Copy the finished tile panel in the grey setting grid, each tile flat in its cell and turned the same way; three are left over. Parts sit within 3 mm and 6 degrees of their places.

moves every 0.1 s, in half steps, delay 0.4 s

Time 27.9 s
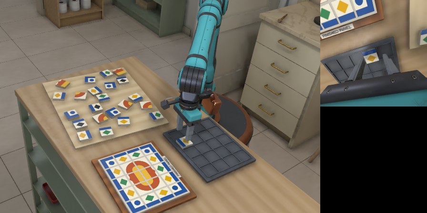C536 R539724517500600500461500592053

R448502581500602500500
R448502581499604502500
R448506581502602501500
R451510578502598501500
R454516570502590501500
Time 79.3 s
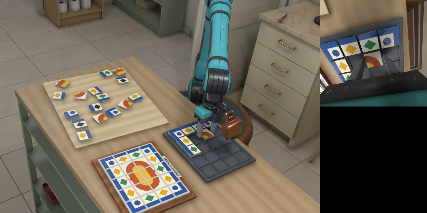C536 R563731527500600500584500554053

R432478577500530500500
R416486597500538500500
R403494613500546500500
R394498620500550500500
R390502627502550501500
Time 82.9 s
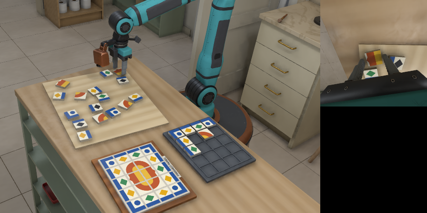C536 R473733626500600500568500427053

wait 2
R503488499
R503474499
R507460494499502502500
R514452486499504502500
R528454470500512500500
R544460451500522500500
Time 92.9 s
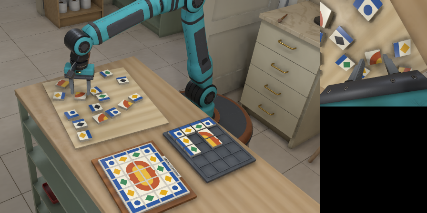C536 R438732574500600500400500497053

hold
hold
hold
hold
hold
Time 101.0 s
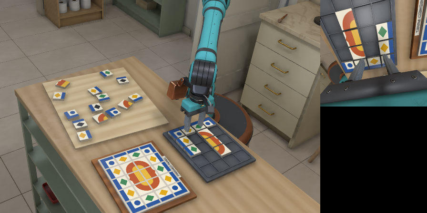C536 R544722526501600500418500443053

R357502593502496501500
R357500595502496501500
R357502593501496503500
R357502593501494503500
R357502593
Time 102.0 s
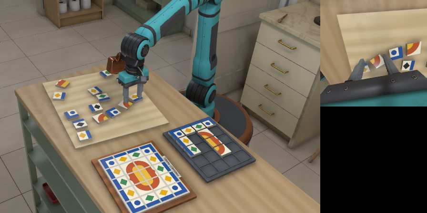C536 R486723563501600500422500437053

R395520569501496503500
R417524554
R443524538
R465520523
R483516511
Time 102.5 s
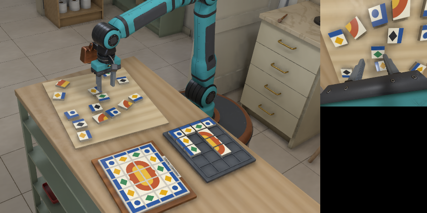C536 R459724580500600500424500435053

R494512504
R500508500500500500500
hold
R503502499
hold
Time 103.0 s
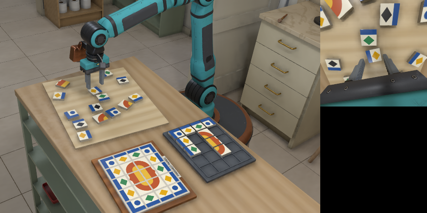C536 R451728585500600500425500434053

hold
R503516499
R503528497
R503536497
R503532497
R503522499
R502512501500500500482
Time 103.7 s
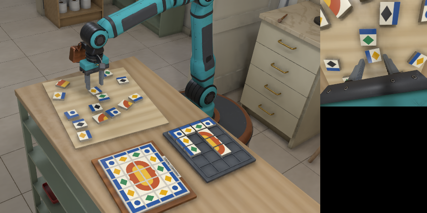C536 R451729585500600500425500434053

hold
hold
R503502499
hold
hold
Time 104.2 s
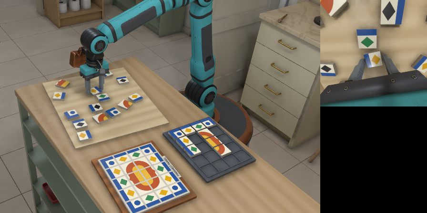C536 R451734585500600500425500434044

R503488499
R504474500
R508460495500496500500
R517452489500490500500
R531456475500476500500
R548460458500462500500
R571468437500444500500
R593478418500426500500
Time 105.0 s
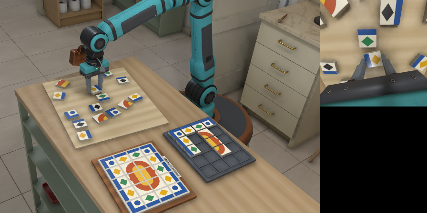C536 R451730585500600500425500434044

R613486400500410500500
R626494389500400500500
R633498381500394500500
R635502380498392499500
R636502378499390497500
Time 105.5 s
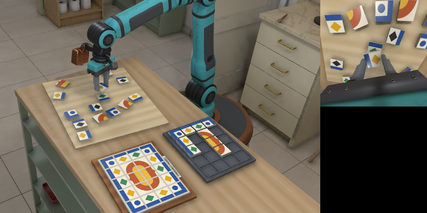C536 R463723574500600500452500413044

R636502378499390497500
R636502378499390497500
R636502378499390497500
R638502379499390497500
R638502379499390497500
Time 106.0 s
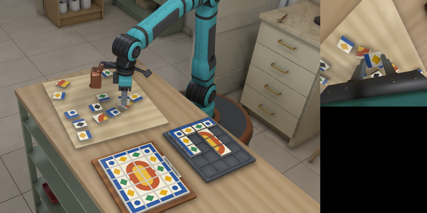C536 R488722551499600501523501403044

R638502379498392499500
R636504378499392497500
R636504378499392497500
R634506378499392497500
R630510385499396497500
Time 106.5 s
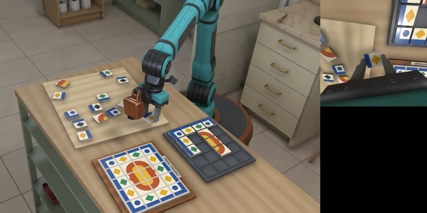C536 R515722528499600501584501446044

R620516394498404499500
R600522412500420500500
R580524430500436500500
R555522450501456498500
R535520469499472497500
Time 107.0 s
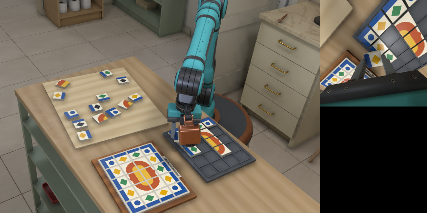C536 R542723504500600500598500518044

R519514484
R509508493
R503504497500498500500
hold
hold
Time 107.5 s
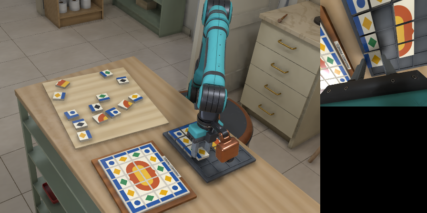C536 R555727492500600500585500553044

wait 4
R502512501
R502524501
R502530501
R503528499
R503520499
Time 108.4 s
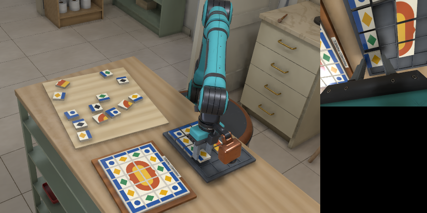C536 R555728492500600500584500554044

R503514499
hold
R502504501
hold
hold
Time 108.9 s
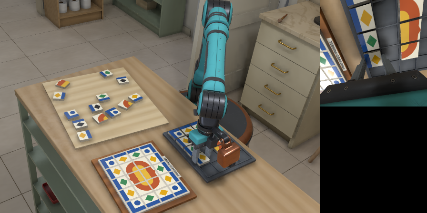C536 R555732492500600500584500554044

R502504501500500500510
R503502499500500500509
hold
hold
R502496501
R502486501
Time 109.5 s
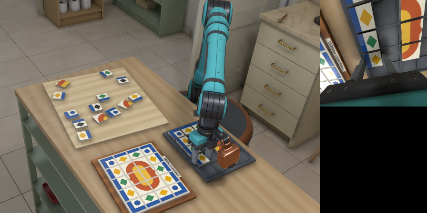C536 R555733492500600500584500554053

R499472502500502500500
R493464506500504500500
R481462516500510500500
R463464529500520500500
R437468547500532500500
R411476565500544500500
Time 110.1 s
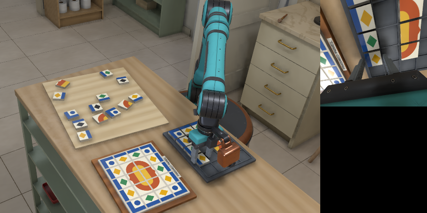C536 R555730492500600500584500554053

R387484583502556501500
R371494597502564501500
R360498603501570503500
R354502607501572503500
R354500609501574503500
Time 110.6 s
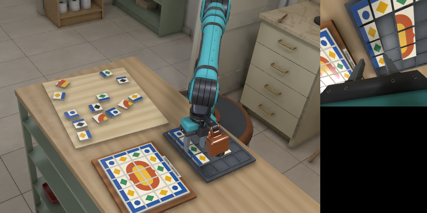C536 R544723500501600499593499537053

R353500611499574502500
R353502611499574502500
R351504610501572503500
R355508605502570501500
R364512600502566501500
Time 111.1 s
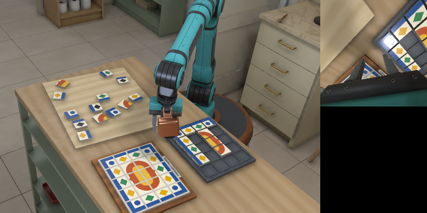C536 R516723520501600500599499489053

R381518587502560501500
R404522573501550503500
R428524554501536503500
R454522536501524503500
R475518520
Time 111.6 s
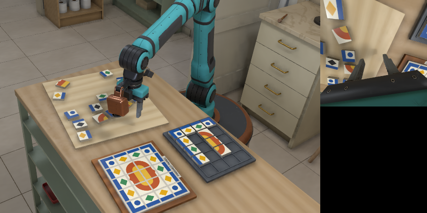C536 R486724541501600499583499444053

R490514509
R497510501
hold
hold
hold
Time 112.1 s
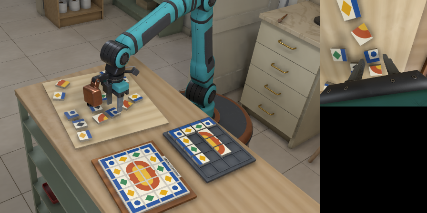C536 R474728551501600500568499427053

R502516501
R502530501
R500538500
R500532500
R503522499
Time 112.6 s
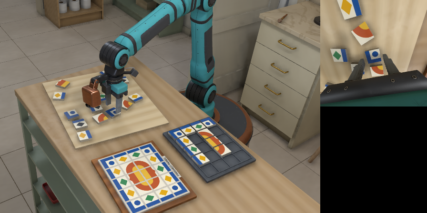C536 R473729551500600500568500427053

R503512499500500500482
R504506500
hold
hold
hold
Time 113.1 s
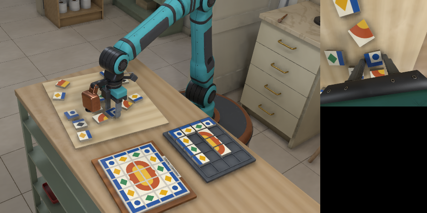C536 R473734551500600500568500427049

hold
R503488499
R503474499
R508460497500498500500
R514454490500494500500
R533456476500488500500
R551460462500478500500
R576468441500468500500
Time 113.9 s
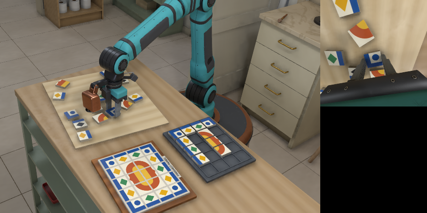C536 R473732551500600500568500427044

R599478424500456500500
R619486406500448500500
R633496397500442500500
R640500391500438500500
R643502388498436499500
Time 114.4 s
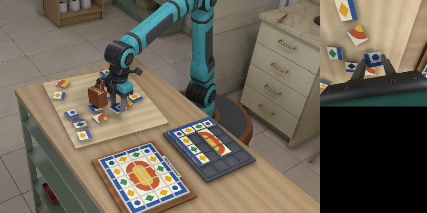C536 R482724544500600500577500437044

R646502386499436497500
R646502386499436497500
R646502386501436498500
R646502386501436498500
R646504386501436498500
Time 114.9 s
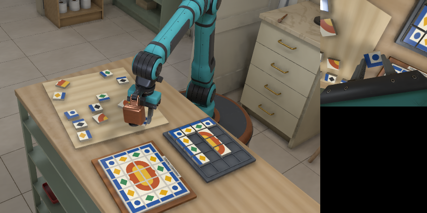C536 R508723524499600500596501473044

R643506388499438497500
R637512394498440499500
R627514403498444499500
R606520418498454499500
R585524434501464498500
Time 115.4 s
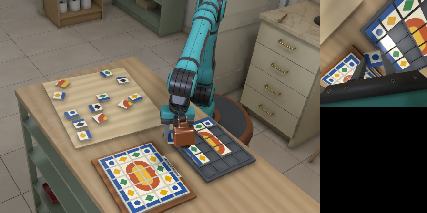C536 R537723501499600501598500518044

R558524454501476498500
R537522471501484498500
R521512484
hold
hold
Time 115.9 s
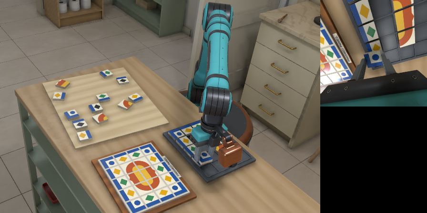C536 R559726484500600500587500550044

hold
hold
hold
hold
hold
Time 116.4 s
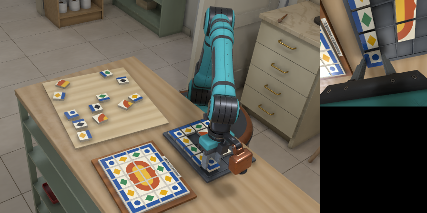C536 R562727481500600500584499554044

R503514499
R503524499499498502500
R503530499
R503526499
R502520501500500500500
R502514501
hold
R503504499
hold
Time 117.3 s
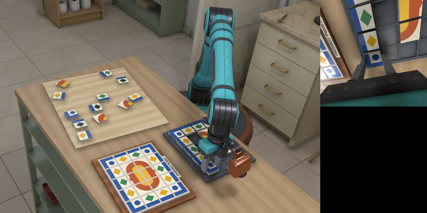C536 R562732481500600500584500555044

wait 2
R502504501500500500510
R502504501500500500509
hold
R503500499
R503498499
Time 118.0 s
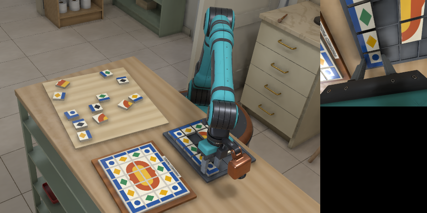C536 R562733481500600500584500554054

R503490499
R500478500
R495466502500498500500
R485460505500494500500
R466462511500486500500
R442466517500478500500
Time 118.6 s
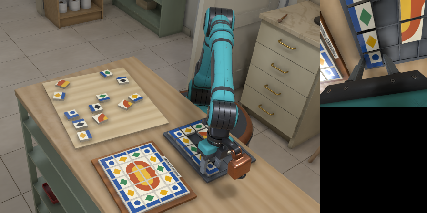C536 R562732481500600500584500554053

R411476526500466500500
R382482534499456502500
R355490543499446502500
R338496550499440502500
R330500553502436501500
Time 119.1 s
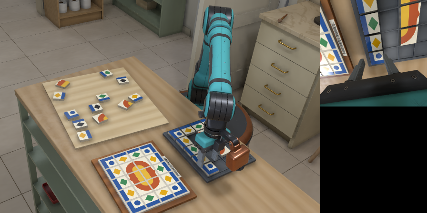C536 R556724483500600500579500561053

R326502553502436501500
R326500553502434501500
R324500553499434502500
R324500553499434502500
R326502553499436502500
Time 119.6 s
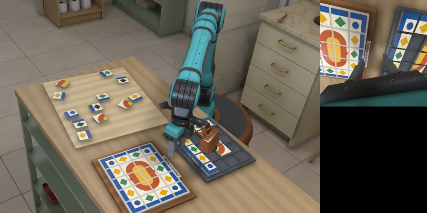C536 R526723492501600500550500586053

R326504553501436503500
R326506552501436503500
R334510548501438503500
R346516544501444503500
R372520539501452503500
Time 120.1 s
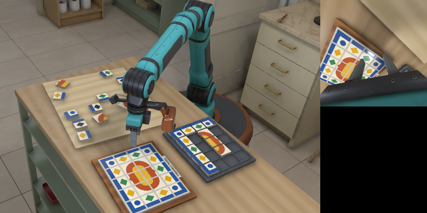C536 R490723502501600499507501600053

R398522532501462503500
R432522521501474503500
R459520512499484502500
R481518506
R493514502
